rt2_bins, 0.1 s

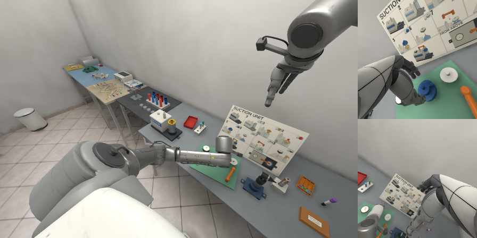R 618 55 530, 0 0 -100, 100 0 0, 104, tips 9 -10 133, 25 112 135, 7 113 135, -11 113 131. L 639 138 73, 0 0 -100, -96 -28 0, 56, tips 13 -15 134, 26 -87 135, 7 -87 135, -11 -43 71. Base. Camera 122 56 742, 58 49 -65, 65 -76 0

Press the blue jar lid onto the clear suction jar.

0 128 128 128 128 128 128 0 128 128 128 128 128 128 128 128 128 128 128 128 128 129 128 128 128 128 118 128 128 128 128 128 128 128 128 128 128 128 128 128 128 128
